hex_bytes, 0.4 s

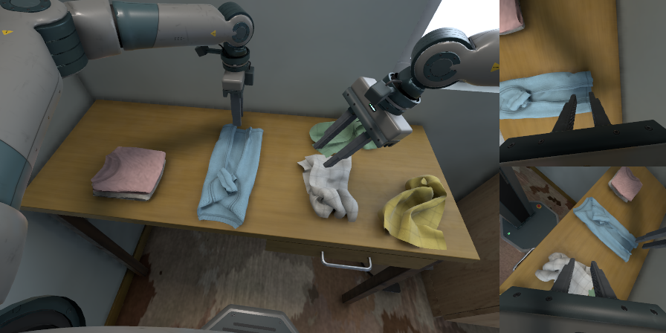R 172 427 359, -42 90 5, -35 -21 91, 39. L -35 494 557, 0 100 0, 12 0 99, 31. Base. Head 7 53. Camera 1413, 0 80 60, 100 0 0

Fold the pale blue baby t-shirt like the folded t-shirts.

800800800800800800B247D7808925800800800C2A800800800800800
